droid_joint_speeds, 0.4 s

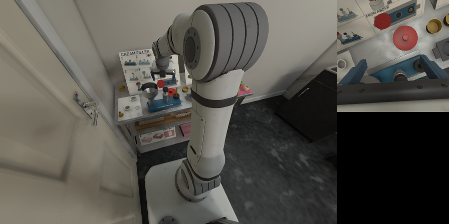R joints -4 10 106 -9 42 -155, 599 14 186, 37 -8 -92, -26 -96 -2, 110. Torso joints 326. Camera -2 132 593, 62 -15 -77, -24 -97 0

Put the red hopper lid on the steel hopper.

[0.23, 0.40, -0.11, 0.06, -0.16, -0.11, 0.00, 0.000]
